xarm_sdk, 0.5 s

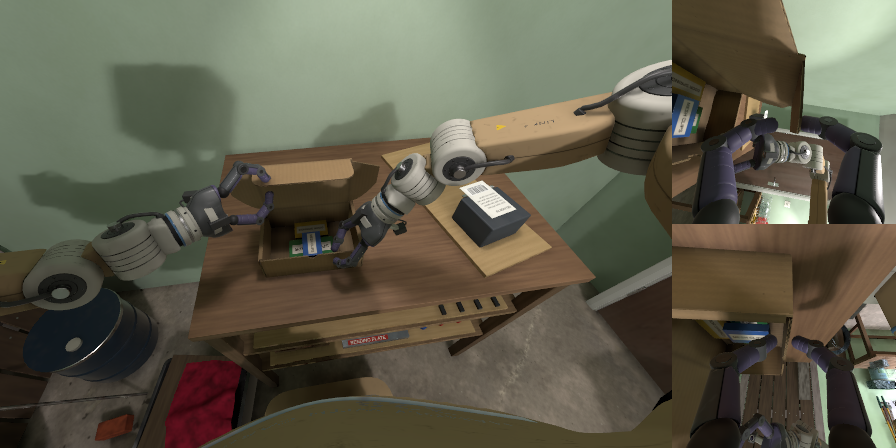R 397 -58 69, 0 58 -82, -100 0 0, 16, tips 0 -16 145, 0 17 146. L 474 57 208, 56 -82 -11, 19 0 98, 21, tips 0 23 131, 0 -14 131. Base. Head -9 50. Camera 96 -10 541, 63 -10 -77, -15 -99 0
right.set_servo_cartesian([397.0, -58.2, 68.6, -179.9, 35.1, -90.1])
right.set_gripper_position(109)
right.move_thumb(0.0, -16.1, 145.2)
right.move_index(0.0, 16.7, 146.0)
left.set_servo_cartesian([473.6, 56.8, 208.2, 96.3, 9.4, 35.4])
left.set_gripper_position(139)
left.move_thumb(0.0, 23.4, 131.3)
left.move_index(0.0, -13.8, 130.9)
base.move(0.0, 0.0, 0.0)
head.move(-8.5, 50.5)

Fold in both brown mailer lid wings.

right.set_servo_cartesian([400.1, -121.5, 135.5, -179.6, 36.1, -90.1])
right.set_gripper_position(158)
right.move_thumb(0.0, -20.2, 145.3)
right.move_index(0.0, 19.6, 146.3)
left.set_servo_cartesian([460.5, 99.8, 253.9, 123.8, 38.7, 47.1])
left.set_gripper_position(188)
left.move_thumb(0.0, 23.0, 129.8)
left.move_index(0.0, -20.7, 130.9)
head.move(-8.4, 50.4)
